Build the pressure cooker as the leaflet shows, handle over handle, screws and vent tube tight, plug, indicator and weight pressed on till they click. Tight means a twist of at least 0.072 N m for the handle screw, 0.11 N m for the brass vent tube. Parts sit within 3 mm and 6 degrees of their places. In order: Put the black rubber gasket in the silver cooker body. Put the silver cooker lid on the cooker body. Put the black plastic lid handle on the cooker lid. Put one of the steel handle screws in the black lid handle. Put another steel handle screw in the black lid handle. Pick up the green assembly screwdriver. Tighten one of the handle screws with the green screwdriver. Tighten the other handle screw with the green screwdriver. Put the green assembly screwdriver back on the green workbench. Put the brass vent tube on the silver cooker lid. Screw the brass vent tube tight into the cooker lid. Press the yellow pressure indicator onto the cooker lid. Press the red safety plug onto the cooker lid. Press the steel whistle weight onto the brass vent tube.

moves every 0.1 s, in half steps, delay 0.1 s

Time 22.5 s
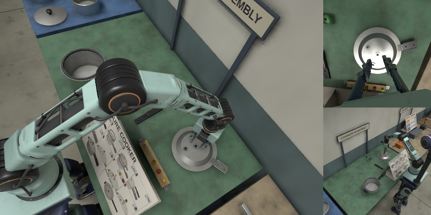C560 R564701326500600500581500441040e491586310

R506516501500502500500
R509528504
R509534504
R505536503
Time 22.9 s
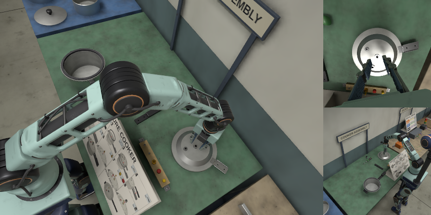C560 R565705326500600500580500440040e492589311

R502534500
R500526500
R500516500
hold
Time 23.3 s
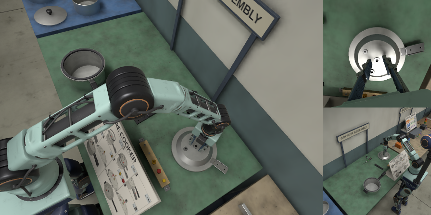C560 R566712327500600500580500440040e495593312

hold
R500500500
hold
R500500500500500500460
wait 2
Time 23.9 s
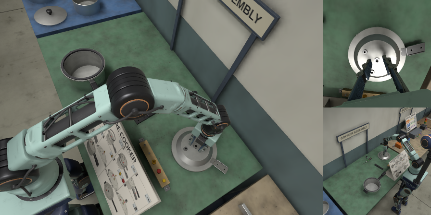C560 R566713327500600500580500440039e495593312

hold
hold
hold
hold
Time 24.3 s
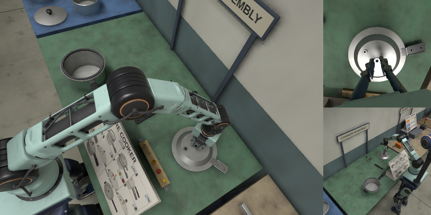C560 R566713327500600500580500440020e495593312

hold
R500494500
R498484502
R488466508500502500500
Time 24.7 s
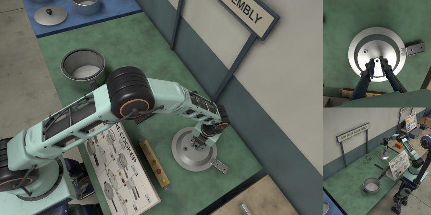C560 R566712327500600500580500440020e495593312

R476448517
R455434531498504500500
R438430544498506500500
R423434555500506500500
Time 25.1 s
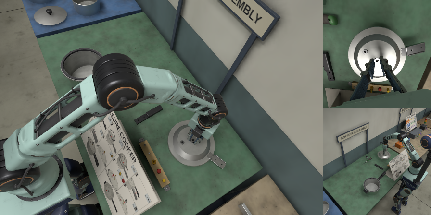C560 R558701332500600500578500438020e489585313

R414442559500506502500
R407450564500508502500
R404456568500508502500
R404460566500508502500
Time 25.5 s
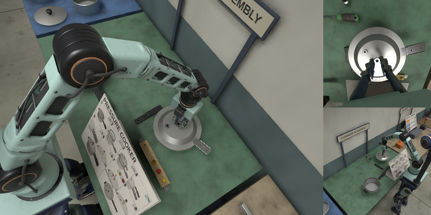C560 R539690345500600500575500434020e474572317

R404458566500508502500
R404458566500508500500
R404460568500506500500
R402460567500506502500
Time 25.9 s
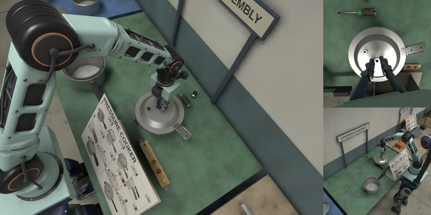C560 R521682358500600500571500429020e459564319

R404462566500508502500
R404468566502508502500
R402474569502508500500e450490512
R399482571500508500500
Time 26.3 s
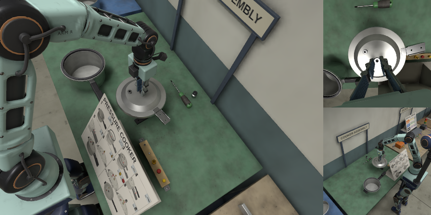C560 R497674374499600500566500425020e447560319

R400492569500508500500
R402496567500506500500
R400498569500506502500
R397498570500508502500
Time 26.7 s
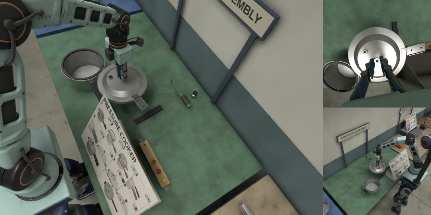C560 R475673390500600500561500421020e438559324

R400498569502508500500
R400500569502508500500
R402504567500508500500
R407506564500508500500
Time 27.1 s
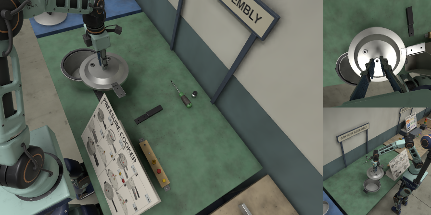C560 R453673405499600499556500417020e431562330

R419508554502506500500
R443506539502504500500
R466504524
R485500511
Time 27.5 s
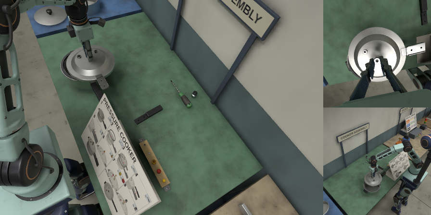C560 R438675416500600499552500414020e425567338

hold
hold
hold
hold
hold
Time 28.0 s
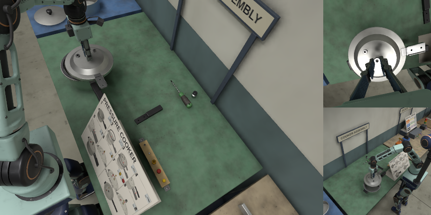C560 R436675417499600500552500415020e424568339

hold
R493500503
R487504505
R476510509498498500500
R467512511
R465514513500498500500
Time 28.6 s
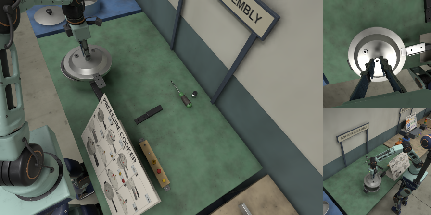C560 R434677418499600499552500415020e423569340

R467514513500496502500
R473516511
R482516508
R489512506
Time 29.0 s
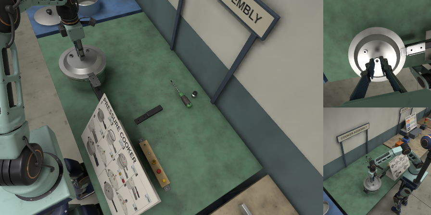C560 R427681421498600499554500416020e421572344

R493506503
hold
hold
hold
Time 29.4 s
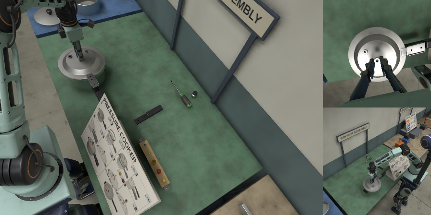C560 R425683422498600499554500416020e420573345

R500498498
R500502500
R500506500
R500508500
R500508498
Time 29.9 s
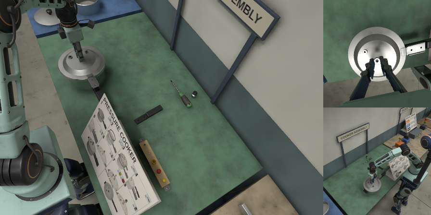C560 R425684422498600499554500416020e420573345

R500506498
R500506500
R498508500
R500498500
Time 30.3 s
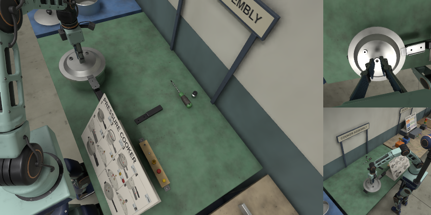C560 R425686422498600499554500416020e421574346

R498498500
hold
hold
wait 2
R498498500500500500515
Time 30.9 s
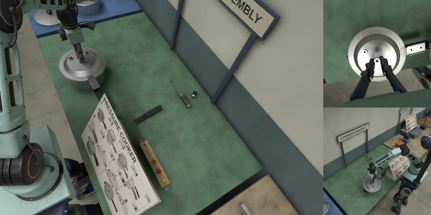C560 R425686422498600499554500416020e421574346

R498500500
hold
hold
hold
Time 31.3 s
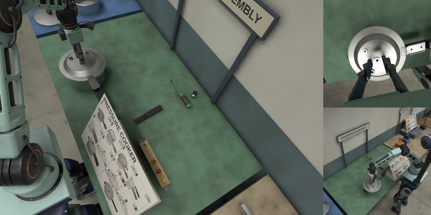C560 R425686422498600499554500416035e420574346

hold
R500494500
R502486498
R509476494
R525470487500498500515
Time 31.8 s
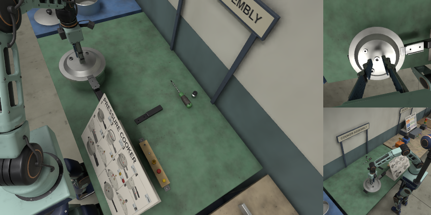C560 R425684421498600499554500416035e420573345

R549468473
R572472458
R591482448
R602492442500498500500
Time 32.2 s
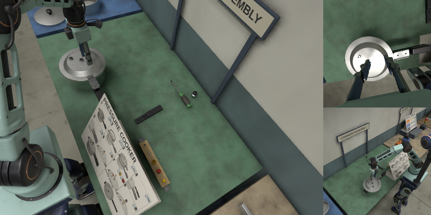C560 R437677414498600499555500416050e425568339

R604508442
R602520442
R598534443500498498500
R598544443
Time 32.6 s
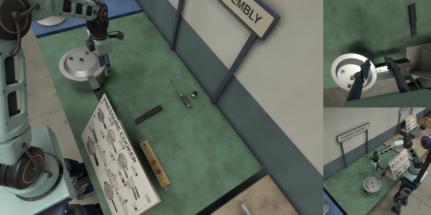C560 R460680401498600500556501417050e433564333

R596550445
R596552445
R596554445498498498500
R596552445
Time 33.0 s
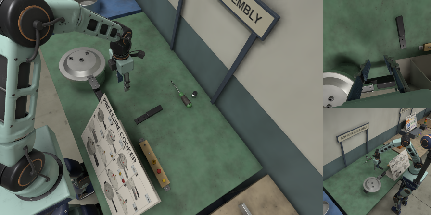C560 R481691389499600500557501418050e443566332

R595552447
R596552445
R586548451500498498500
R575542455
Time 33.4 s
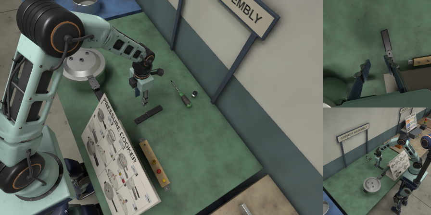C560 R502703377499600500557500418050e456571333

R556530467
R535518481
R516508491
hold
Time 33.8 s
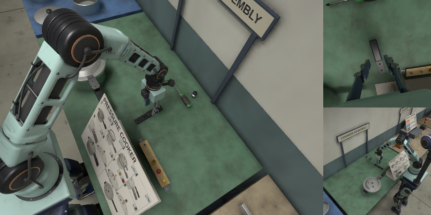C560 R512709371499600500558500418050e466576332

hold
R498500502
hold
hold
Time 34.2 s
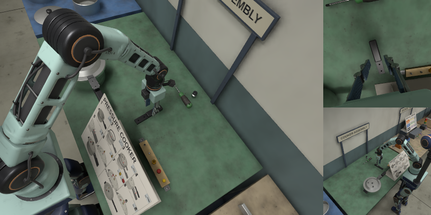C560 R512709371500600500558500418050e466576332

hold
R502508500
R502518500500498500500
R502530502
R500538502
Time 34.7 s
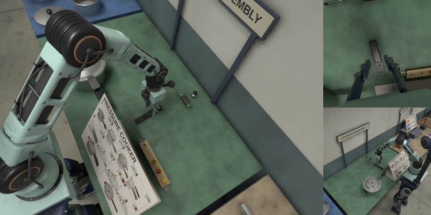C560 R513711371500600500559500419050e466577333

R500538500
R502534500
R502526500
R500518500
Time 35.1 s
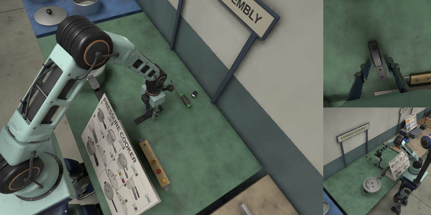C560 R513719371500600499559500419050e469582335

hold
hold
hold
R500500500502500500460
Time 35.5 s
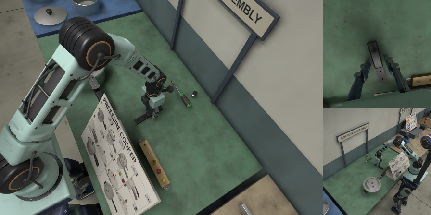C560 R513721371500600500559500419050e470583336

R500500500500500500460
R500500500500500500460
R500500500500500500460
R500500500500500500468
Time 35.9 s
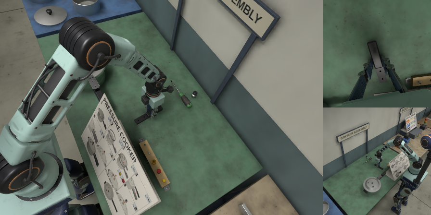C560 R513721371500600500559500419030e470583336

hold
R500500500
hold
hold
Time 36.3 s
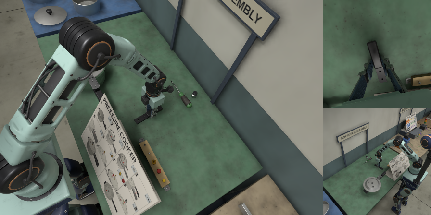C560 R513721371500600500559500419029e470583336

hold
R500494500
R498484502500502500500
R488470508500514500500
R476456515500530500500e458474507
R458446524500550500500
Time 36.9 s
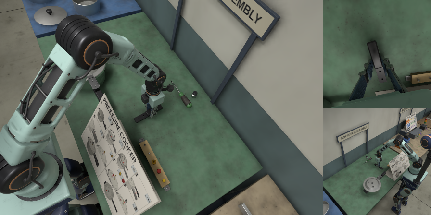C560 R512718371500600500557500418029e468581335

R442442531498568500500
R434442531498578500500
R431442526500582500500
R430442520500584500500
